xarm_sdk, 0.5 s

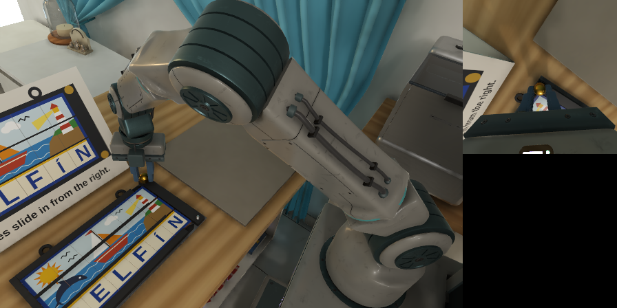R 578 25 36, 0 0 -100, -84 -53 0, 23. Camera 189 395 626, 29 -66 -70, -87 -48 9
arm.set_servo_cartesian([577.7, 25.0, 36.0, 179.9, 0.0, -57.7])
arm.set_gripper_position(178)

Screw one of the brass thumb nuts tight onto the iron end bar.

arm.set_servo_cartesian([579.1, 25.6, 35.8, 180.2, 0.0, -123.4])
arm.set_gripper_position(102)
